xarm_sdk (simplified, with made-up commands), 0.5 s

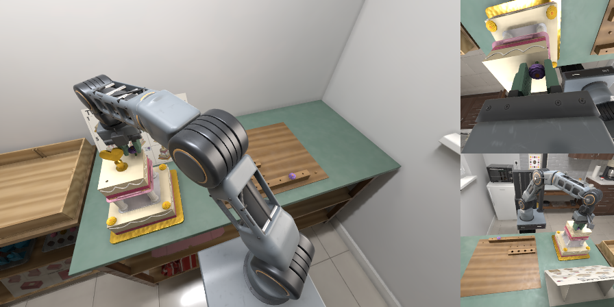R 480 312 272, 1 0 -100, -1 -100 0, 27. Base. Camera 14 141 682, 63 -21 -75, -32 -95 0
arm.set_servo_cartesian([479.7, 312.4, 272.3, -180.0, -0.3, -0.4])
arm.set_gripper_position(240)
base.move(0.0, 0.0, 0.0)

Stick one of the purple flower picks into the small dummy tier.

arm.set_servo_cartesian([479.5, 312.7, 259.5, -180.0, -0.3, -0.4])
arm.set_gripper_position(187)
